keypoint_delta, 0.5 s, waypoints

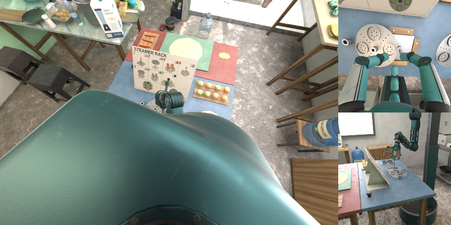R -18 649 284, 6 99 13, 76 4 -65, 31, tips 0 -24 152, 20 12 152, -21 12 153. Base. Head 37 70. Camera 793, 0 94 35, 100 0 0

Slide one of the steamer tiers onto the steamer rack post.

R427551509523500511529493499t500497500i503502500m497501500
